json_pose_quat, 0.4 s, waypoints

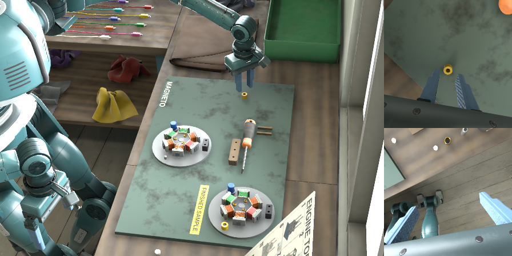R 360 -329 207, 0 0 -100, 0 -100 0, 110. L 540 449 60, 0 1 -100, -63 -78 -1, 30. Base. Camera 1041 -1035 1301, -31 67 -67, 92 38 -5
{"right": {"position": [0.360, -0.329, 0.207], "rotation": [0.000, 1.000, 0.000, 0.000], "gripper": 0.110}, "left": {"position": [0.540, 0.449, 0.060], "rotation": [0.005, -0.944, 0.331, -0.001], "gripper": 0.030}, "base": [0.000, 0.000, 0.000]}

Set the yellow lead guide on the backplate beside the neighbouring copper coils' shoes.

{"left": {"position": [0.540, 0.449, 0.033], "rotation": [0.003, -0.943, 0.331, -0.001]}}
